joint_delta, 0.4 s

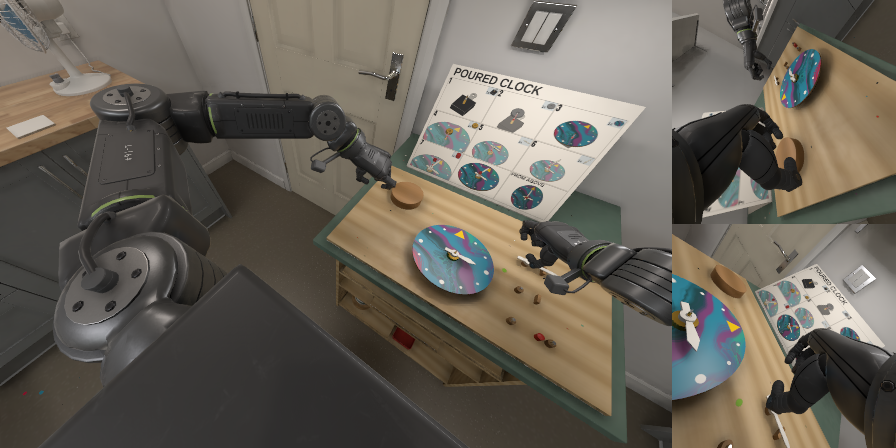R joints 96 56 -109 118 42 -38 52, 542 -136 94, 27 6 -96, 78 57 26, 16, tips 14 19 90, 14 59 91, 5 36 62, -8 34 55, -18 33 50. L joints 97 69 -101 115 104 -42 -47, 493 203 121, 33 0 -95, -17 98 -6, 18, tips 14 -18 90, 14 -61 91, 5 -37 62, -8 -34 55, -18 -33 50. Torso joints 683. Base. Camera 113 43 504, 48 35 -80, 59 -81 0

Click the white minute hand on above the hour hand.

R459442552452503252783501t500500500i500500500m500500499r500500500l500500500 L500500500500500499500499t500500500i500500500m501500500r500501500l501500500 B500500500
